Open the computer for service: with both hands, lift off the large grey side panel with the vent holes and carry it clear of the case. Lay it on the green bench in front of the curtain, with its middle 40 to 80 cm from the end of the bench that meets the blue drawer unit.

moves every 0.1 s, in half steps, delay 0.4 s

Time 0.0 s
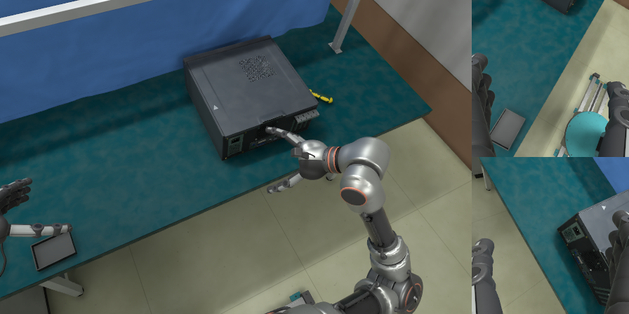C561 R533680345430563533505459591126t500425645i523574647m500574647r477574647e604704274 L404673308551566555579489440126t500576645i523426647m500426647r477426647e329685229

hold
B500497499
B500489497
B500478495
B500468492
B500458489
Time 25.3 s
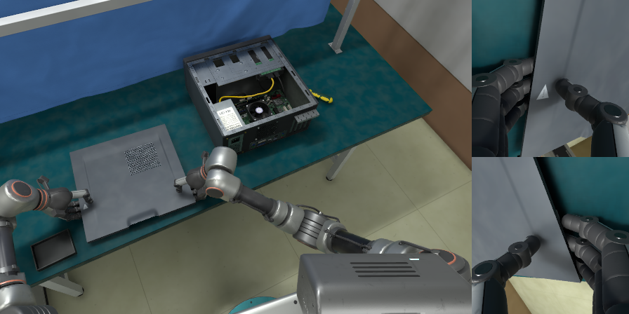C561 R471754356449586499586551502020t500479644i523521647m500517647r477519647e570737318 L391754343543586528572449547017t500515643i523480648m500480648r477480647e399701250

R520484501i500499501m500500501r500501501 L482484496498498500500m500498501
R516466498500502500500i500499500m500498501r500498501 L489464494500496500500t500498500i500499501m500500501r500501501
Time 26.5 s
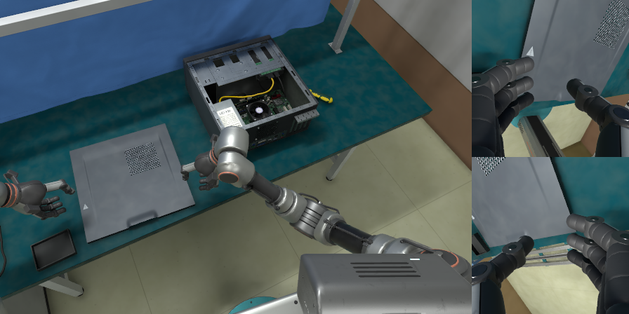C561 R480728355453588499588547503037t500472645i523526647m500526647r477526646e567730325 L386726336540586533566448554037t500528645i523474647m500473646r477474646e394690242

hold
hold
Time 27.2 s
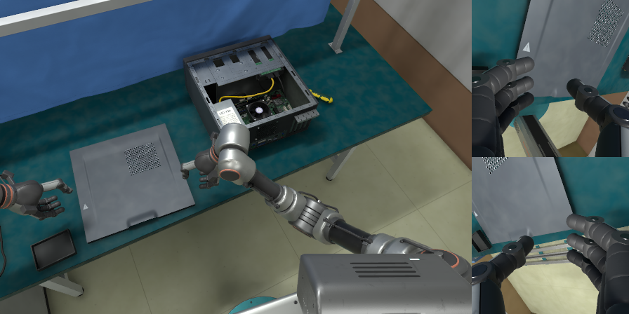C561 R480726355453588499588547503037t500472645i523526647m500526647r477526646e566729325 L386724335541585534565447555037t500528645i523474647m500474646r477474646e394688240

hold
hold
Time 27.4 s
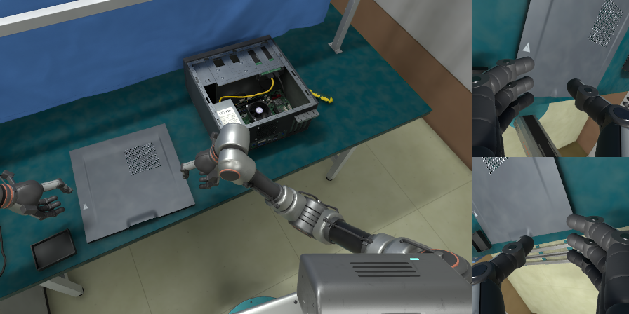C561 R480726355453588499588547503037t500472645i523526647m500526647r477526646e566729325 L386724335541585534565447555037t500528645i523474647m500474646r477474646e394688240

hold
hold
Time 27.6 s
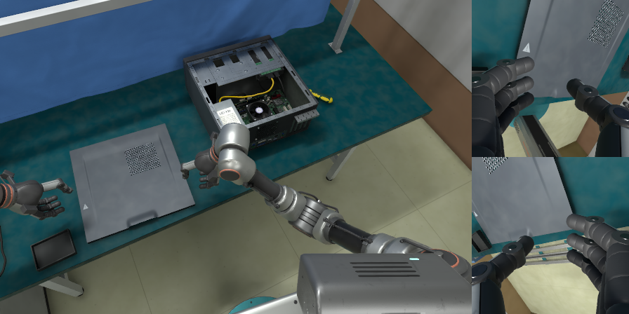C561 R480726355453588499588547503037t500472645i523526647m500526647r477526646e566729325 L386725336541585534565447555037t500528645i523474647m500474646r477474646e394689240

hold
hold
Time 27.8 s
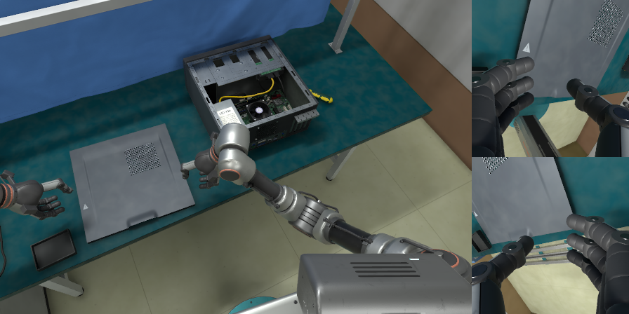C561 R480726355453588499588547503037t500472645i523526647m500526647r477526646e566729325 L386725336541585534565447555037t500528645i523474647m500474646r477474646e394689240

hold
hold
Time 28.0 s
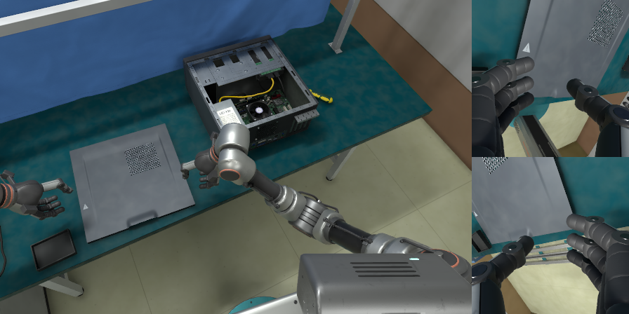C561 R480726355453588499588547503037t500472645i523526647m500526647r477526646e566729325 L386725336541585534565447555037t500528645i523474647m500474646r477474646e394689240

hold
hold
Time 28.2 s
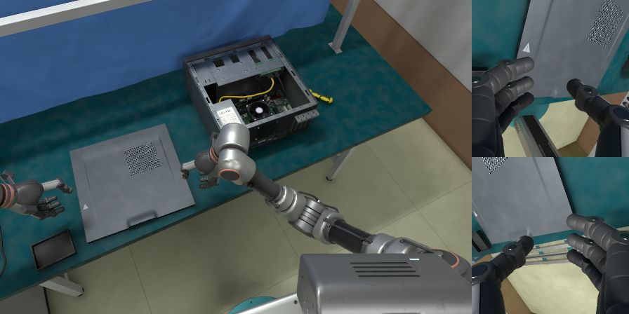C561 R480726355453588499588547503037t500472645i523526647m500526647r477526646e566729325 L386725336541585534565447555037t500528645i523474647m500474646r477474646e394689240

done
